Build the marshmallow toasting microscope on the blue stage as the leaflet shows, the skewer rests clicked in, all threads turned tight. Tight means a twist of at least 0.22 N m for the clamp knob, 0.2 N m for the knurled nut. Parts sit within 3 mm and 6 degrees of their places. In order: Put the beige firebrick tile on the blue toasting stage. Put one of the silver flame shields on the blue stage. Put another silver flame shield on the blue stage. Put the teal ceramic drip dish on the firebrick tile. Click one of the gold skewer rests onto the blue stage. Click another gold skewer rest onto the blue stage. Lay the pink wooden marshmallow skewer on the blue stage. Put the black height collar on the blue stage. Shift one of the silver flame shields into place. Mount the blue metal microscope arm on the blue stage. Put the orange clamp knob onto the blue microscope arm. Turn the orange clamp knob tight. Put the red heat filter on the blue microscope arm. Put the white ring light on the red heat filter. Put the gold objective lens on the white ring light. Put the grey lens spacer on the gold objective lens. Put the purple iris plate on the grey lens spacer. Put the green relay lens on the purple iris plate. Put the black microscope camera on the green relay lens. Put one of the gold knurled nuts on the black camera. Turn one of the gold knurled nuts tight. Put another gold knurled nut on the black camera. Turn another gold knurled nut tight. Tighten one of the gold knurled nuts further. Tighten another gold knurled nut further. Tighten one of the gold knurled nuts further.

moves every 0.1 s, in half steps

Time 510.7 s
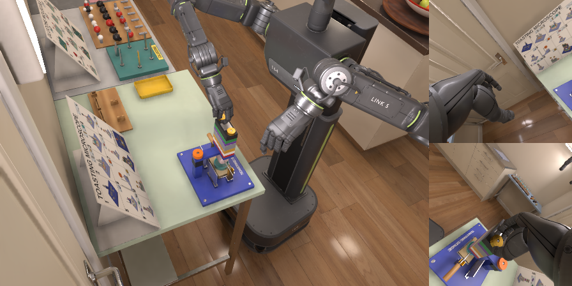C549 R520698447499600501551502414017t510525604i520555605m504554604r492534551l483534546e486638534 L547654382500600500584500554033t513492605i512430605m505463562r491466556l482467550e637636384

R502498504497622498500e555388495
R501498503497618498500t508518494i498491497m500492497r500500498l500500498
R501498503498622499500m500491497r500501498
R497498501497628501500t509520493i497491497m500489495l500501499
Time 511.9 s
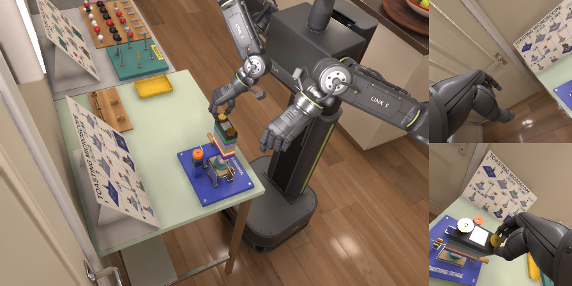C549 R520698447500600500402500480013t507526603i520554605m504549603r492536547l482535542e514610507 L547654382500600500584500554033t513492605i512430605m505463562r491466556l482467550e637636384

R502498497i497487496
hold
Rt516521491i498486495
R503496495t509512497i499492498m500498499
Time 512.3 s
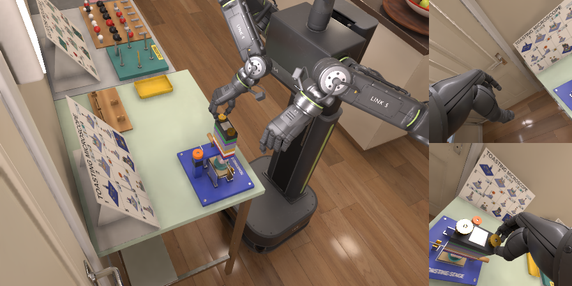C549 R520698448500600500402500482013t507526603i520555605m505550603r492536547l482535542e515610506 L547654382500600500584500554033t513492605i512430605m505463562r491466556l482468550e637636384

R504494493t501501500i500499500m500499500
R504494493500486500500t500499500i500501500m500501500
R504494493500456500500t501499500i500502500m500501500
R505494496500428500500t502499500i500502500m500502500
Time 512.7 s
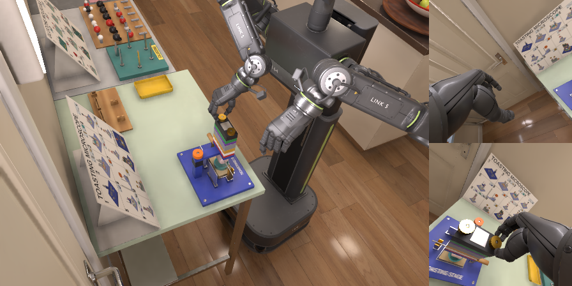C549 R520697447499600500404499471019t504523603i520556605m505553604r492536547l482535542e514610507 L547654381500600500584500554033t513492605i512430605m505463562r491466556l482467550e637636384

R504496498499408497500t503499500i500503500m500502500e430526570
R503500502499416497500t505496500i500504500m500506500r500499502l500499501
R502504504498442499500t507496501m500507500r500498505l500498505
Rt508496501m501507501r500500504l500499503
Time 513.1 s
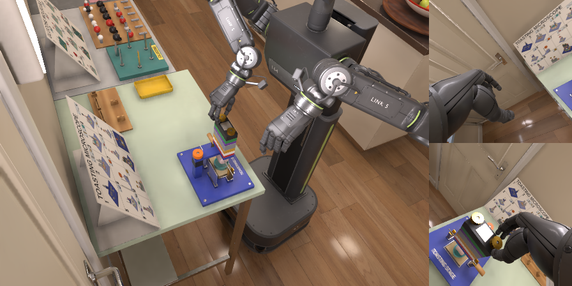C549 R520697446500600500424500435029t510518604i520560605m505560604r492534550l482534545e505613517 L547654382500600500584500554033t513492605i512430605m505463562r491466556l482467550e637636384

R502504504t504499501m501503501r500500503l501498503
Rt501500500r500500502l501499503
R501500503m500499500
Rr500500502
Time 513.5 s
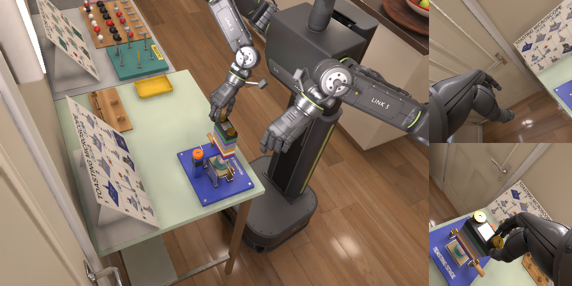C549 R521698446500600500426500433030t513518604i520560605m506561605r492534553l482533549e504614518 L547654381500600500584500554033t513492605i512430605m505463562r491466556l482467550e637636384

Rl500500501
Rr500500502l500500501
Rt500504500i500495500m500495500
R501500503
R501500503500506500500t500504500i500495500m500495500
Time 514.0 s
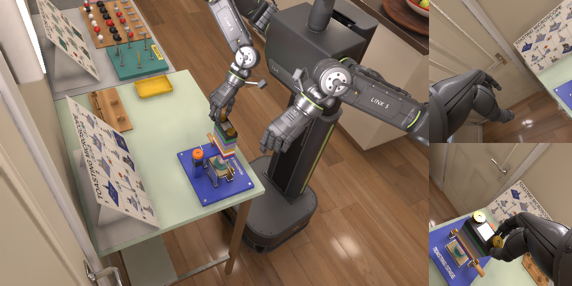C549 R521698446500600500426500433025t513520604i520557605m506557605r492534555l482533550e504614518 L547654381500600500584500554033t513492605i512430605m505463562r491466556l482468550e637636384

R501500503500518500500t500499500i500497500m500495500
R501500503500528500500i500499500m500495500
R501500503500536500500t500504499i500497499m500498499
R501500503500538500500t501516496i499492498m499493497r500500499l500501499
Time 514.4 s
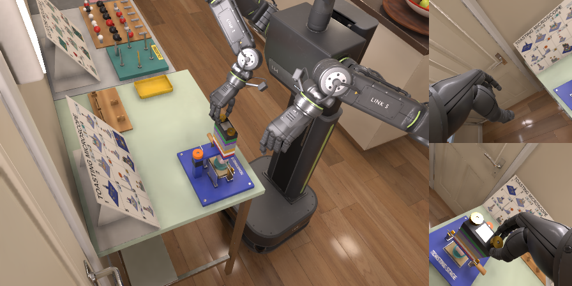C549 R520698446500600500418500442022t513520604i520555605m506554606r492534555l482533550e506614515 L547654381500600500584500554033t513492605i512430605m505463562r491466556l482468550e637636384

R501500503500540500500t502525492i498488496m499489495r500500497l501500498
R501498503500540500500t502520494i498491497m499491496l501500498
R501498503500542500500t503521494i498491497m500490496l501500498
R500498504500542500500t504521493r500500498l500500498e528492470
